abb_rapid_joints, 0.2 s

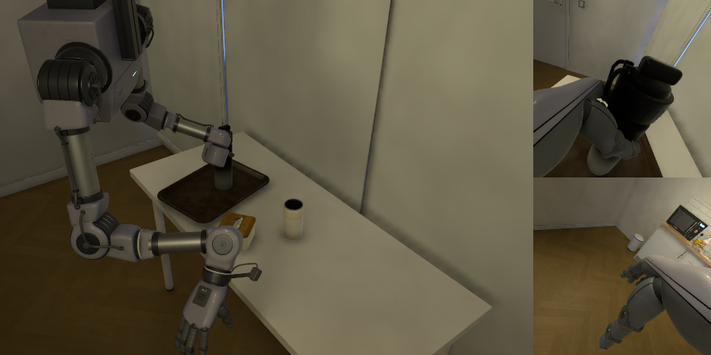R joints -1 15 96 -21 -107 114, 356 -473 1016, 9 -5 -99, -47 -88 0, 96, tips 15 -12 123, 26 105 124, 5 106 125, -16 106 122, -40 102 103. L joints -16 19 86 140 90 -1, 236 519 897, 41 70 -59, 86 -50 0, 74, tips 17 -6 124, 25 -97 127, 5 -95 125, -15 -93 122, -37 -91 109. Torso joints 681. Base. Camera 511 -1158 1923, -5 83 -56, 100 6 0
T_ROB_R: MoveAbsJ [-0.8,15.5,96.5,-20.7,-107.4,114.1], vmax, fine, tool0;
T_ROB_R: g_MoveTo 96.0;
T_ROB_R: Set_thumb [15.0,-12.1,123.1];
T_ROB_R: Set_index [25.9,105.4,124.4];
T_ROB_R: Set_middle [5.0,106.3,125.3];
T_ROB_R: Set_ring [-16.1,106.2,121.7];
T_ROB_R: Set_little [-39.7,102.0,103.2];
T_ROB_L: MoveAbsJ [-16.0,19.4,85.8,139.9,90.1,-0.9], vmax, fine, tool0;
T_ROB_L: g_MoveTo 74.3;
T_ROB_L: Set_thumb [16.9,-6.3,124.4];
T_ROB_L: Set_index [25.0,-96.6,126.9];
T_ROB_L: Set_middle [5.0,-94.6,125.3];
T_ROB_L: Set_ring [-14.9,-93.2,121.9];
T_ROB_L: Set_little [-37.2,-90.6,108.5];
Set_torso [680.6];
Set_base [0.0,0.0,0.0];

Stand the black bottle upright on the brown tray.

T_ROB_L: MoveAbsJ [-15.9,19.5,85.8,140.0,90.2,-1.0], vmax, fine, tool0;
T_ROB_L: g_MoveTo 93.7;
T_ROB_L: Set_thumb [15.3,8.0,123.4];
T_ROB_L: Set_index [26.0,-106.3,123.9];
T_ROB_L: Set_middle [5.0,-103.2,125.3];
T_ROB_L: Set_ring [-15.9,-101.9,121.9];
T_ROB_L: Set_little [-38.8,-97.3,105.4];
